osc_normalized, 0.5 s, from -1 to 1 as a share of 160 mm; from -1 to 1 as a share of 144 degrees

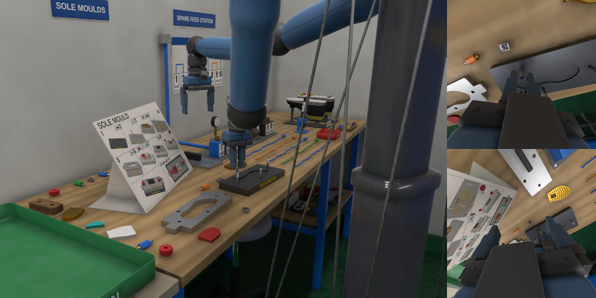R 673 51 246, 0 0 -100, -2 -100 0, 94. L 498 -13 71, -1 1 -100, -7 -100 0, 21. Base. Camera -564 667 477, 83 -49 -27, -51 -86 1

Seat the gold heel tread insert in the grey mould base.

[0.000, 0.000, 0.000, 0.000, 0.000, 0.000, -1.00, -0.193, 0.307, 0.146, -0.002, 0.002, -0.091, 0.28, 0.000, 0.000, 0.000]
